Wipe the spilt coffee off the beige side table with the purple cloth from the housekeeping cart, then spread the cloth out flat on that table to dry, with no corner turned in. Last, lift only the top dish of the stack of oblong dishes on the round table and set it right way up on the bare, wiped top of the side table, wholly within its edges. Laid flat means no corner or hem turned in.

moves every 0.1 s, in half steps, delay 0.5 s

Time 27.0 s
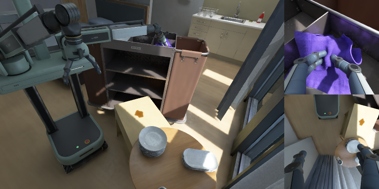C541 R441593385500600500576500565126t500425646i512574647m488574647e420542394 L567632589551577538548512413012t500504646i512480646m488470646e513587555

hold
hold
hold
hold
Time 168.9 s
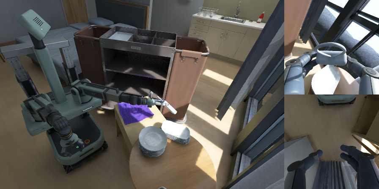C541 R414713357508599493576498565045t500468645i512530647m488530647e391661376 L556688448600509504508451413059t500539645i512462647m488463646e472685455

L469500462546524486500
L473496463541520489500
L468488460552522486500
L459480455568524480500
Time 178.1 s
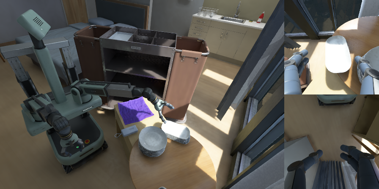C541 R414713357508599493576498566045t500468645i512530647m488530647e391661376 L569706430571567479457518412120t500569645i512432646m488432647e505671450

hold
hold
hold
Li500496500m500495500
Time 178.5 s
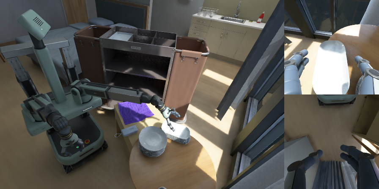C541 R414713357508599493576498566045t500468645i512530647m488530647e391661376 L581718422570567476461509408120t500569645i512432646m488432647e515682445

Li500488496m500487495
Li500484494m500483493
Li500485493m500483492
Li500488494
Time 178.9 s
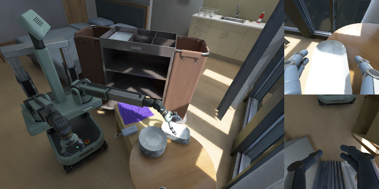C541 R414713357508599493576498566045t500468645i512530647m488530647e391661376 L583722420571567476461509408120t500569645i512432646m488432647e517684444

Li500491496m500492496
Li500494497m500493496
L501498498i500494497
hold
hold
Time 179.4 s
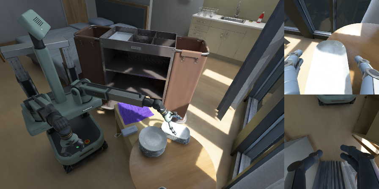C541 R414713357508599493576498566045t500468645i512530647m488530647e391661376 L583722420571567476461509409126t500569645i512416641m488414640e517684444

hold
L498518501500502500500
L498538501
L499558504500504500500
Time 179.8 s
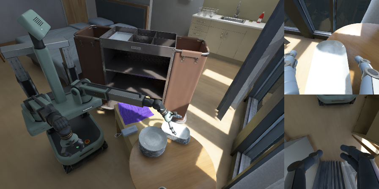C541 R414713357508599493576498566045t500468645i512530647m488530647e391661376 L583722420571567476461509409126t500569645i512408637m488407636e517684444

L501562504500504500500
L502556507500504500500
L502540509
L502522507
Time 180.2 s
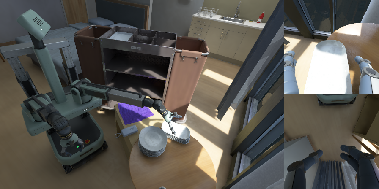C541 R414713357508599493576498566045t500468645i512530647m488530647e391661376 L583725420570567475460509409126t500569645i512406635m488406636e517686444

hold
hold
hold
hold
